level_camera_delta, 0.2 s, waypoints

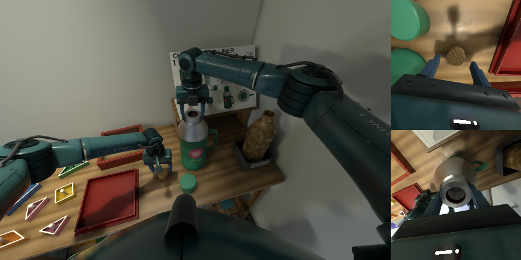R -10 371 453, 1 100 -1, 99 -1 10, 63. L -154 606 356, 1 100 -1, -100 1 -6, 71. Base. Camera 680, 0 71 71, 100 0 0

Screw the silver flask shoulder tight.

R500508500501546500487 L500500500 B500500500
